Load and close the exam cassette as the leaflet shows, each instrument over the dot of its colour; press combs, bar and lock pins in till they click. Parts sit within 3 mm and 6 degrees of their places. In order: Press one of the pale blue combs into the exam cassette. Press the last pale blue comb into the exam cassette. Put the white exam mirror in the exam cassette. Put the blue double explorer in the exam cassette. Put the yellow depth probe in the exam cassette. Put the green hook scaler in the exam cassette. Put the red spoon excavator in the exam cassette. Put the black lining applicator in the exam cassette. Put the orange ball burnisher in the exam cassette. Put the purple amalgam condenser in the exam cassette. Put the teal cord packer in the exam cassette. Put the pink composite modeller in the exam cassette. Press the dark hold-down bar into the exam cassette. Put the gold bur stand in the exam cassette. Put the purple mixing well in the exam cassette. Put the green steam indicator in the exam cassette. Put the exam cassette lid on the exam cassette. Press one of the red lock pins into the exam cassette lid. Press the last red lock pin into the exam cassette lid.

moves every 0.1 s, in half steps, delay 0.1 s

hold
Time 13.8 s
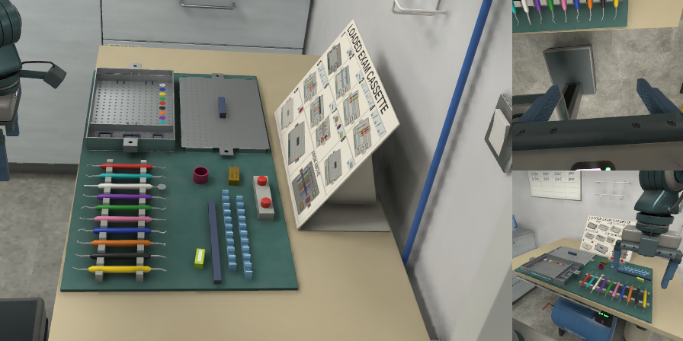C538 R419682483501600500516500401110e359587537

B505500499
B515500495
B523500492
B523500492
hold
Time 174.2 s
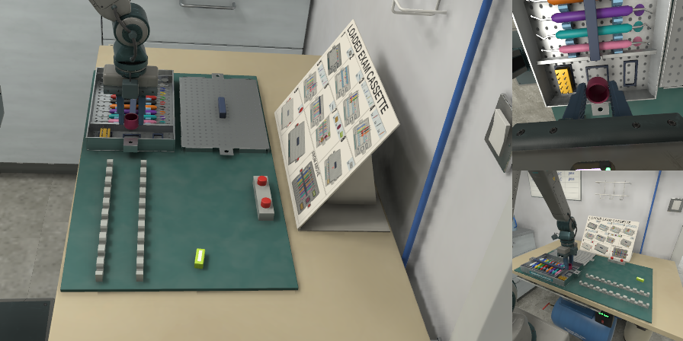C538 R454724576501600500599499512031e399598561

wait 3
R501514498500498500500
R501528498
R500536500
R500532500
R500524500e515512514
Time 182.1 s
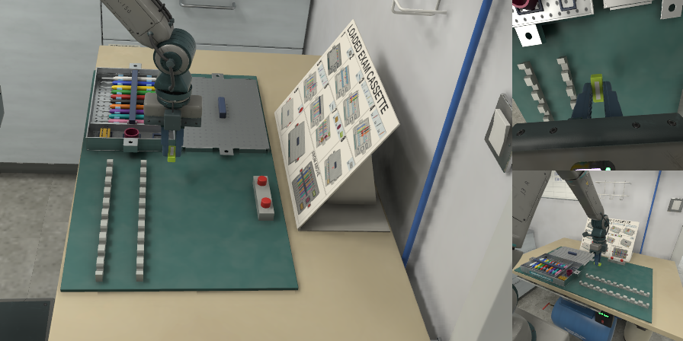C538 R478720548501600500600499508015e412605550

R466502597
R468504589502496501500
R472506577
R476512564500496500500e491502533
R484518548e499506530
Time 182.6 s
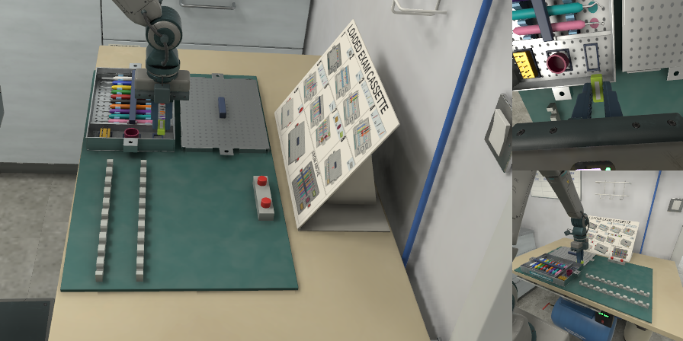C538 R471721570501600500599499511015e407603559

R489520532
R495514515
hold
hold
hold
hold
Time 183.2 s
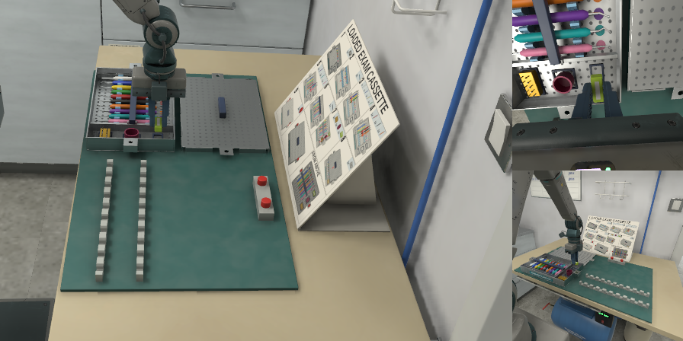C538 R468724577501600499599499512015e407604564

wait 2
R500514500503500499500
R500528500
R500534500
R499530502
R500526500
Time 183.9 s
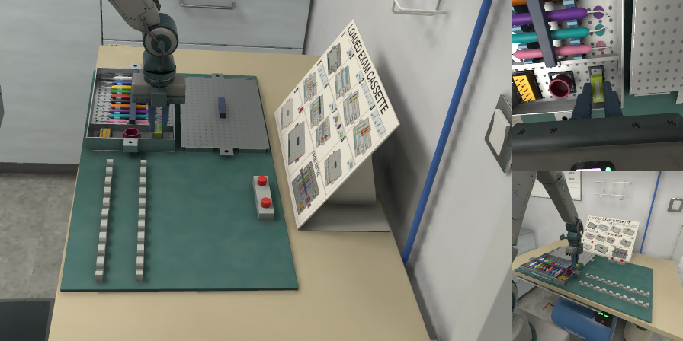C538 R468729577501600501599499512015e410606564

R500520500
R501514498
R500510500
R500506500
hold
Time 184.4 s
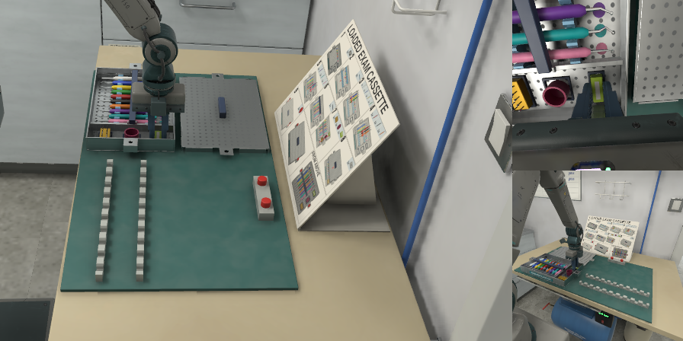C538 R468734577501600501599499512015e413608565

hold
R500502500500500500517
hold
hold
hold
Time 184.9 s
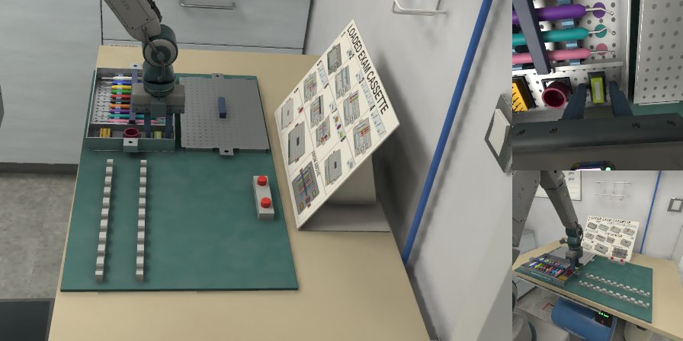C538 R468734577501600500599499512032e413608565

R500484500
R500460500
R511444510
R530444530
R550458553
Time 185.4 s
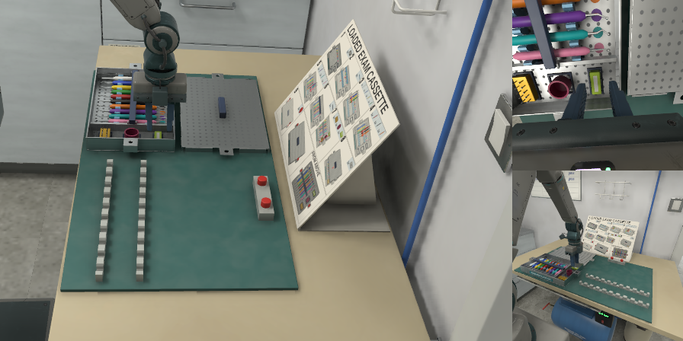C538 R470726579501600501599499512032e410605564

R564476569
R573490575
R576498577e542554547
R572502572
R566504570
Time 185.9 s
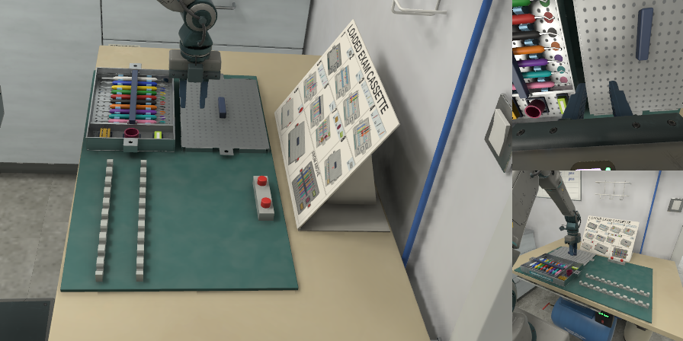C538 R487721597501600500599499512032e416613572

R560506560
R551510551500502500500
R538514541
R528518529
R518516518
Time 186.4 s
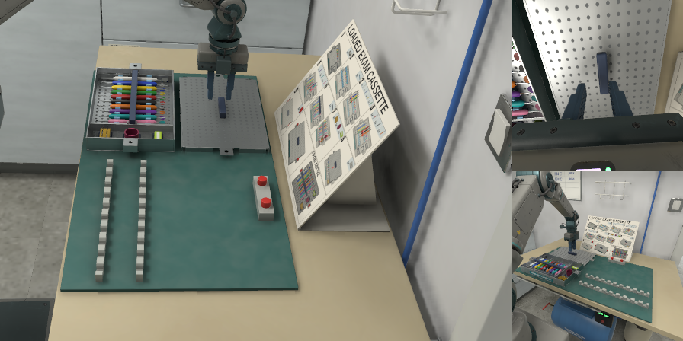C538 R501724610500600500599500512032e426628580

hold
hold
hold
hold
R500512500
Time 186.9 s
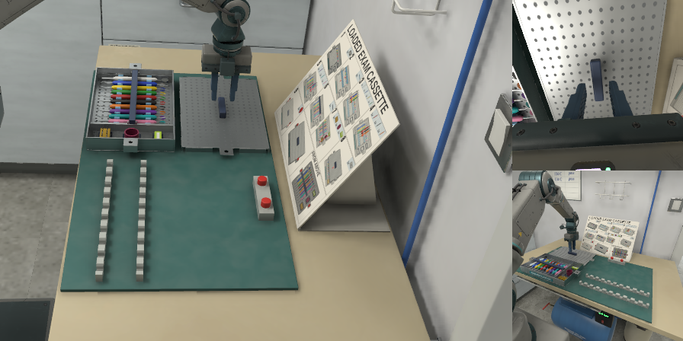C538 R502725612501600500599499512032e427631581

R500524500500498500500
R500530500
R500526500
R498520499
R498516499
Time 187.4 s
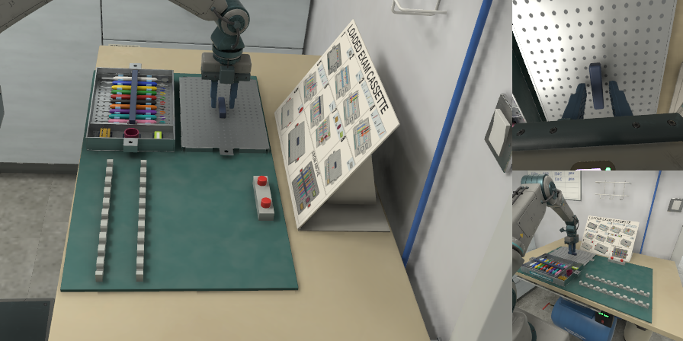C538 R502731612501600500599499513032e429634582

hold
hold
hold
R500500500498500499468
hold
hold
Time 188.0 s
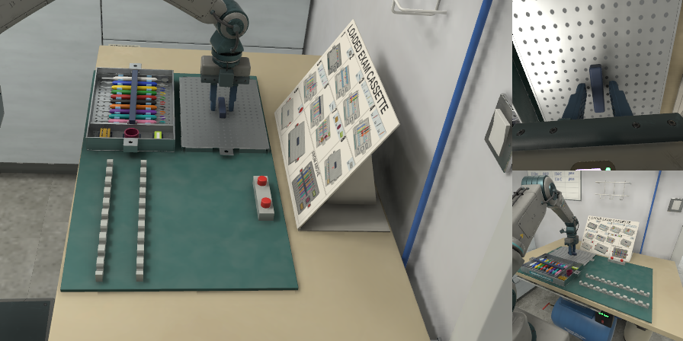C538 R502732612501600500599499513020e429634582

R500500500
R500496500
R500472500
R496442498
R476422495501500498500
R448422493
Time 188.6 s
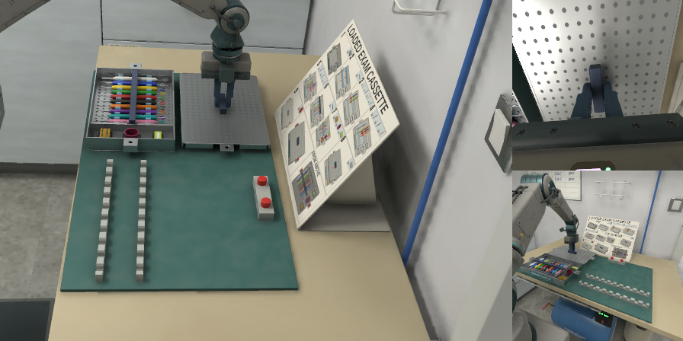C538 R502728612501600499599499513016e428632582

R417442489
R396466485499500497500
R384486482e420424490
R383492481499500497500
R387496481498500499500
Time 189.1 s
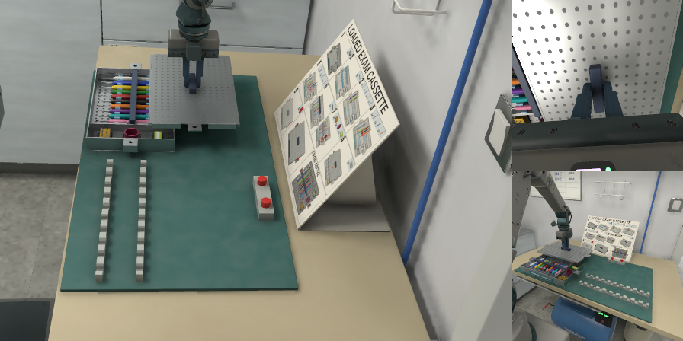C538 R481716609503600500599497512016e411612578

R396498481498500499500
R410502483498500499500
R424506488498500499500
R442510492
R459512493
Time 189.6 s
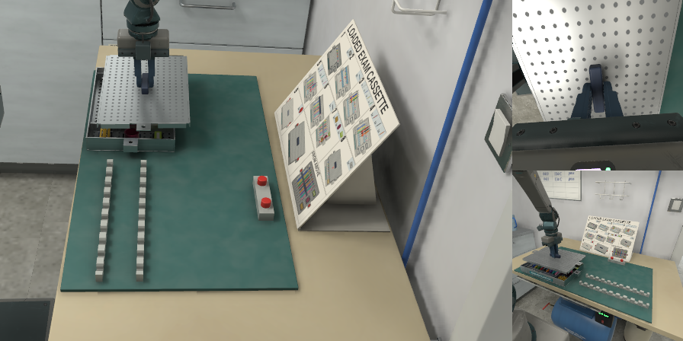C538 R456717605505600499599495512016e395600574

R478508496
R492502498
hold
hold
hold
hold
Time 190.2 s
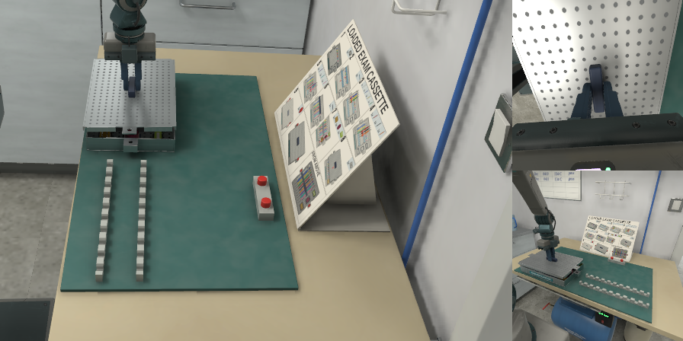C538 R450719604505600498599496512016e393599574

hold
R500504500
R500510500
R500514500
R501512498
R502506496
R502502496
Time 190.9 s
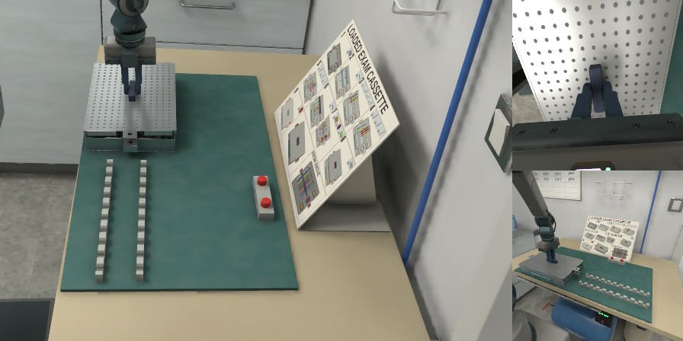C538 R450722604505600498599496512016e395600575

R501504498501500503500
R501508498502500505500
R501510498502500505500
R500508500503500504500
hold
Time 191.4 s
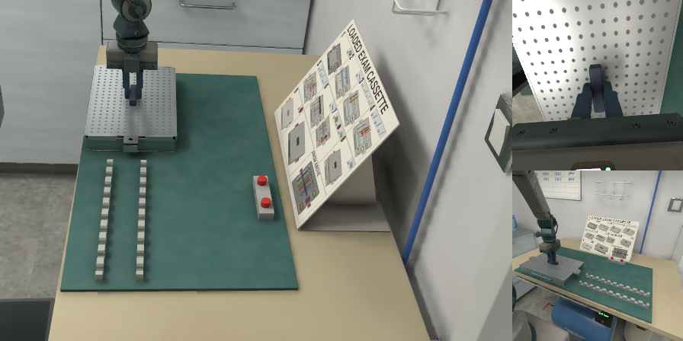C538 R451725603502600499599498512016e397602575

hold
hold
R500500500500500500518
hold
hold
hold
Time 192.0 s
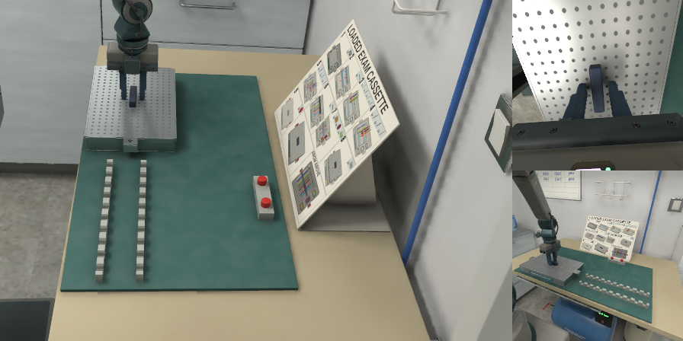C538 R451726604501600500599499512030e398602575

R502488496
R504464495
R522454482
R550464460
R575480441
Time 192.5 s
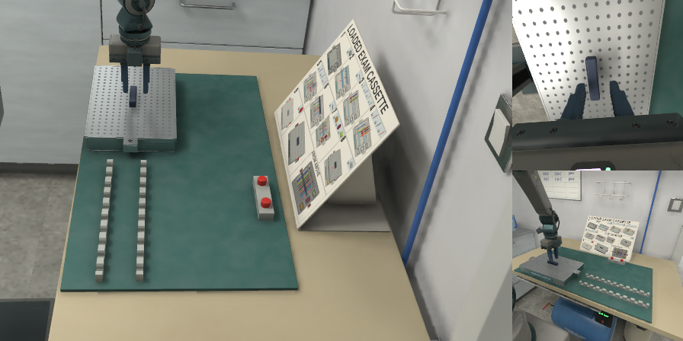C538 R453719601501600500599499512034e396600572

R587492435e539516483
R586496433
R586498433
R587500431
R586502433
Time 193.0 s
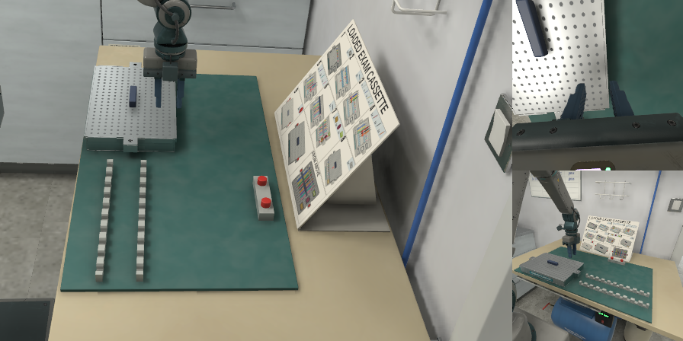C538 R475717584501600500599499512034e406604567

R586502433
R588500434
R589500432
R586500433
R586500433
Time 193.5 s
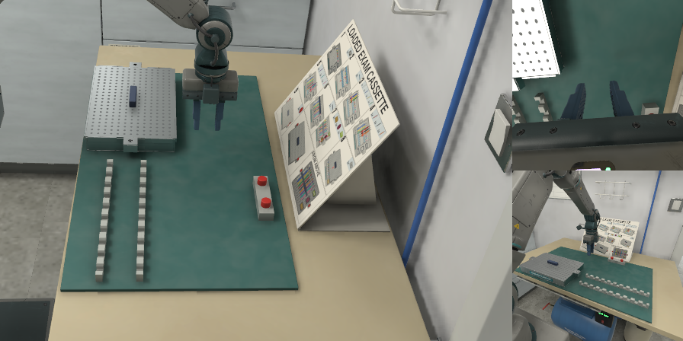C538 R498717566501600499599500512034e420613560

R586502433
R585504434
R579508438
R568512446
R557520456
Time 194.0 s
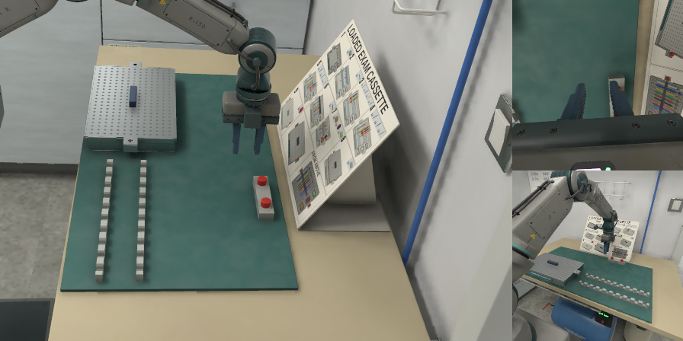C538 R517718551500600499599500512034e434628551

R542524467
R528528478502500501500
R514524489
R504514495
hold
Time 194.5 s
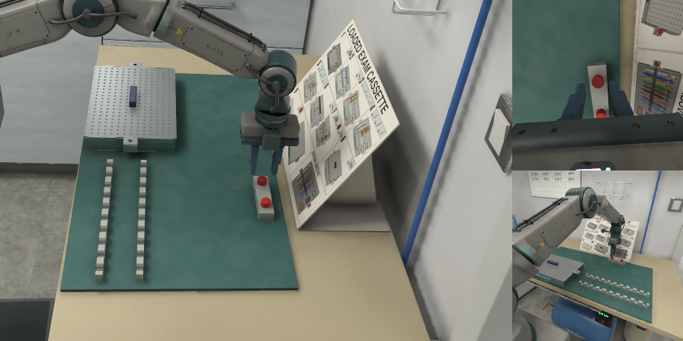C538 R527724543500600500599500513034e442641546

hold
hold
R500514500
R500528500e502510510
R500532500
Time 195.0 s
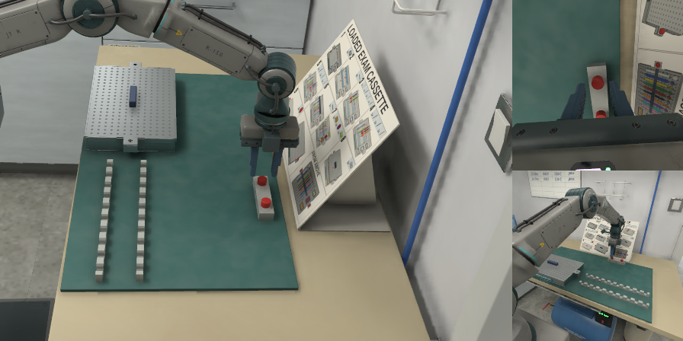C538 R527726543500600500599500513034e442642546

R502526501
hold
hold
hold
R500500500
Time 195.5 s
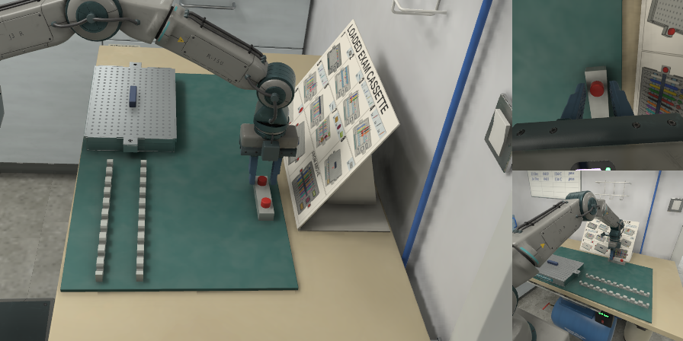C538 R527730543500600500599500513034e444644547

R500500500500500500466
hold
hold
hold
R500496500
R500472500
